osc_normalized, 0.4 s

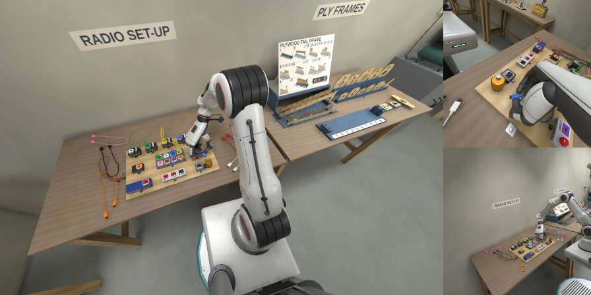R 476 124 15, -26 -17 -95, -39 92 -6, 5, tips 25 48 155, 25 86 157, 9 62 106, -14 57 94, -30 55 85. Base. Camera 13 139 714, 57 -15 -81, -25 -97 0

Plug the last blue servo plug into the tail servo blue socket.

[0.001, -0.002, 0.001, 0.000, 0.000, 0.000, 1.00, -0.001, 0.028, 0.002, 0.004, -0.041, 0.002, 0.000, 0.000, 0.000, 0.000, 0.000, 0.000, 0.000, 0.000, 0.000, 0.000, 0.000, 0.000]
